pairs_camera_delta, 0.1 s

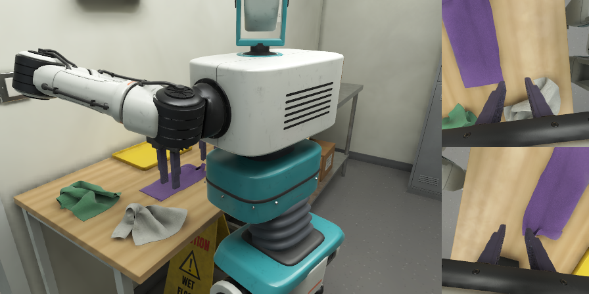R -38 37 1106, 0 92 39, -91 -16 39, 40. L -152 104 947, 0 92 39, 78 24 -58, 40. Base. Camera 536, -1 -92 -38

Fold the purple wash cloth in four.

R: position x=+0 y=+0 z=+0 rotation rx=-0.3 ry=+0.1 rz=-0.1 | L: position x=+0 y=+0 z=+0 rotation rx=-0.1 ry=+0.0 rz=-0.1 | base forward=+0 left=+0 turn_left=+0.0
